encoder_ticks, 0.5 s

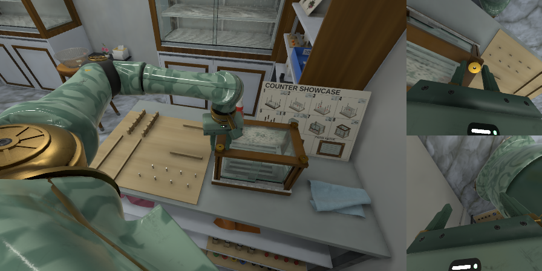R joints -38 9 -10 76 10 -39 5, -9 -254 641, 1 0 -100, -32 95 -1, 110. L joints 77 60 -85 110 112 -102 130, 413 293 1071, 0 -1 -100, -74 67 0, 36. Torso joints 476. Base. Camera 87 56 1516, 51 49 -71, 69 -72 0
1610,2147,1937,2909,2159,1603,2100,110,2922,2730,1079,3305,3320,889,3531,36,476,0,0,2048

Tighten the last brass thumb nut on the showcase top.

1610,2147,1937,2909,2159,1603,2100,110,2940,2730,1056,3307,3318,900,3770,17,476,0,0,2048
